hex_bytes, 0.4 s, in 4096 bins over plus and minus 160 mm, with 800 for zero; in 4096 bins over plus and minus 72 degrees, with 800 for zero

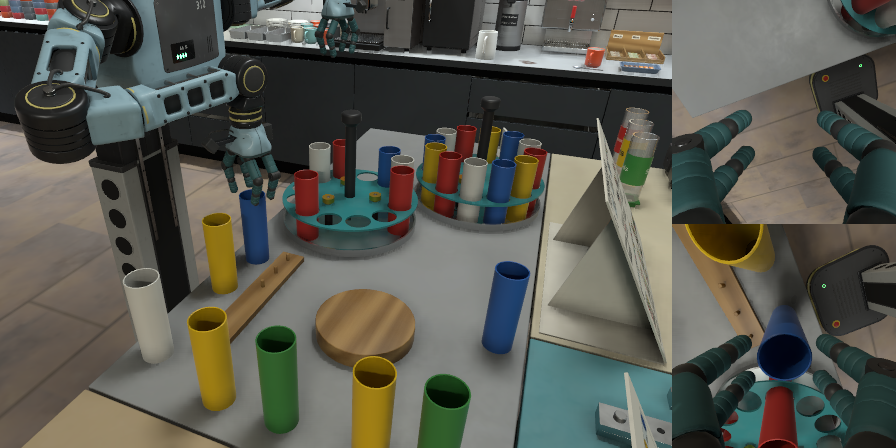R -163 431 889, 0 100 0, -69 0 73, 54, tips 18 -35 131, 19 35 131, -19 35 131, -19 -35 131. L 6 262 1412, 0 100 0, -69 0 -72, 55, tips 19 36 131, 19 -35 131, -19 -35 131, -19 35 131. Base. Camera 593, 0 50 87, 100 0 0

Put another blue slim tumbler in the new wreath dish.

80380796E80080080084F800800800800800800800800800800800800800800800800800800830800800800800800800800800800800800800800800800
